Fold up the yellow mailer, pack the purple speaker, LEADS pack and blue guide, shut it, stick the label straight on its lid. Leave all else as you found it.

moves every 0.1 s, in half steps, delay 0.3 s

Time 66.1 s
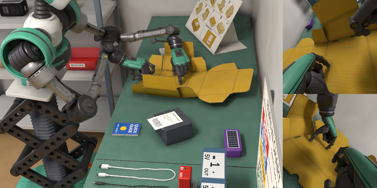C531 R486728661532595497594468492028t515518606i516578608m507544574r490540566l478539559e423716587 L523738670501600500480501598053t516500624i516408626m506457573r490459564l479461558e445705727

R528490493500500494500t500497503i499502503
R506490500500500500500t499492510i499508512
R486486506500500503500t499489515i499512517
R472484512500500506500t498489513
R471486514500500506500t503494508
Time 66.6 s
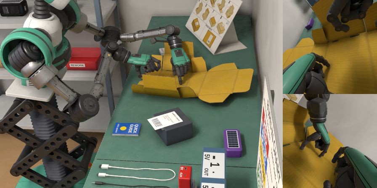C531 R493724659539592496592461492032t516515609i515580610m507544574r490540566l478539559e425715585 L523738670501600500480501598053t516500624i516408626m506457573r490459564l479461558e445705727

R475494515t501497503i500501501e503500514
R481502518500504503500t502499501e502500515
R484506518500506503500
R484506520500506503500t499499500
R484508518500506503500
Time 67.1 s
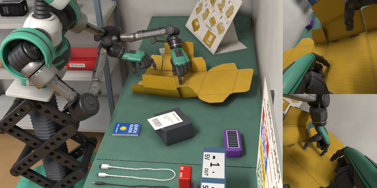C531 R485721662535593496593464491050t516502625i515592625m507544574r490540566l478539559e425715589 L523738670501600500480501598053t516500624i516408626m506457573r490459564l479461558e445705727

R484508518t499500500
hold
R500502506
hold
hold
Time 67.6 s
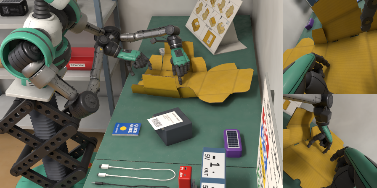C531 R480722666534594496593466487051t515501625i515592625m507544574r490540566l478539559e424716593 L523738670501600500480501598053t516500624i516408626m506457573r490459564l479461558e445705727

hold
R500520497500500511500t500502499i500493492
R496538496502498521500t500507493i501487483
R491548495503496527500t500511485
R491548495502494524500t501512489i500498500
R493546496502494524500t500512495i501493500m500500498r500500498l500500498
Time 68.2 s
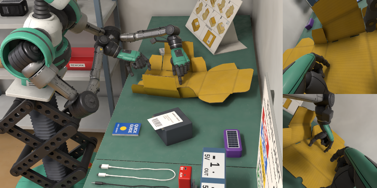C531 R480724666530595496594470487047t515503624i515586621m507544574r490540566l478539559e424716594 L523738670501600500480501598053t516500624i516408626m506457573r490459564l479461558e445705727

R494544495502496524500t500501496i501499497m500500501r500500501l501500500e491506492
R498532496501498517500t500502497i501497497m499500500r499500500
R501518499t501508496i501494499m500500498r500500498l500500499
R503510503t500498499i500502500m500500501r500500501l500500501
R504510501t500502500i500496497m500500499r500500499l500500499
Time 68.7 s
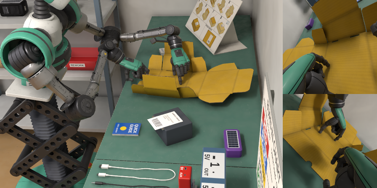C531 R476735665510600499599490491027t516518611i516576610m507543573r490540565l479539559e420719593 L523738670501600500480501598053t516500624i516408626m506457573r490459564l479461558e445705727

R508520497501498501500t500495497i499504497m500500502r500500502l500500501
R512530492t500497498i499504498
R514530494500498500500
R510520498t500498500
R506514500
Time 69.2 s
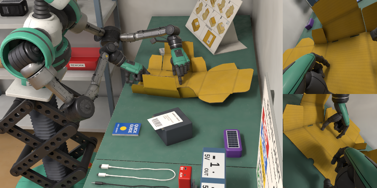C531 R476739665508600499599492492026t516518608i516574608m506544573r490540565l478539559e419720592 L523738670501600500480501598053t516500624i516408626m506457573r490459564l479461558e445705727

R506514500
R511510497
R517506496
R521506495
R518506495
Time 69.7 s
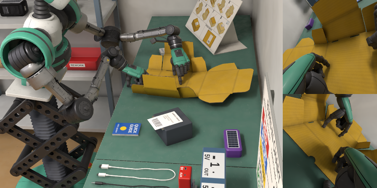C531 R478743664509600499599491492031t516516607i516579607m506544574r490540566l478539559e418720590 L523738670501600500480501598053t516500624i516408626m506457573r490459564l479461558e445705727

R514506497
R511506497
Rt499500500
hold
hold
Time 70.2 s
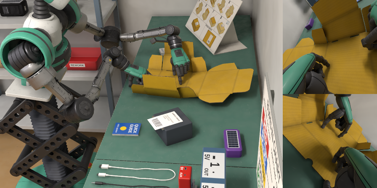C531 R480743663508600499599492493031t516515607i516579607m506544574r490540566l478539559e419720590 L523738670501600500480500598053t516500624i515408625m506457573r490459564l479461558e445705727

R511506497t499501499
R514506497
R513498495500500494500
R513488495498500487500t498502499
R513474495498500482500t498503499
R515462495499502477500
R522454493498502476500t498504498e515490487
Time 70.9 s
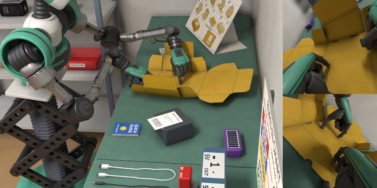C531 R481742663512599499599488493033t517513608i516579607m506544574r490540566l478539559e419720589 L523738670501600500480500598053t516500624i515408625m506457573r490459564l479461558e445705727

R528452490499500477500t498505498e519486488
R536454490498500482500t498505497e519484488
R542460487499502483500e517486491
R546468485499502486500t498505497
R546480485498500487500
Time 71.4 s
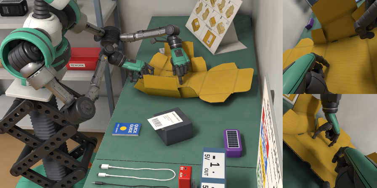C531 R484731662529596498595471493032t516514608i516579607m506544574r490540566l478539559e421718586 L523738670501600500479500598053t515500624i514407625m506457573r490459564l479461558e445705727

R542490487497500492500
R534494490498500493500t499499502i499501503
R511490497500500497500t499492511i499507511
R489484503500500503500t499486517i499509517
R475482510500500506500t498487516i500507513
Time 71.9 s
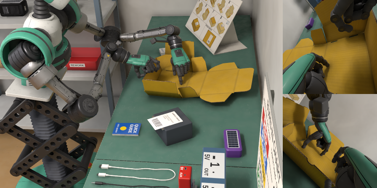C531 R492725659537593497592463493028t515519606i516579608m506544574r490540566l478539559e424716585 L523738670501600500479500598053t516500624i514407625m506457573r490459564l479461558e445704727

R472482512500500506500t500496509
R475490515500502503500t499504503i500503502
R481498518500504503500t501503500i500503501
R484506518500506503500t501498499
R482506519500506503500
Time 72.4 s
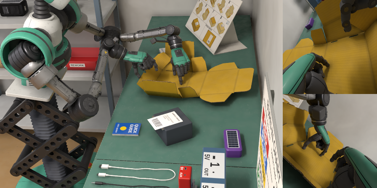C531 R487721661536593497593464493049t514503625i515589625m506544574r490540566l478539559e424716587 L523738670501600500479500598053t516500624i515407625m506457573r490459564l479461558e445704727

R482508519500504503500e502500518
R484506518500504503500t500498500
R493504510t500499500
R499502504
hold
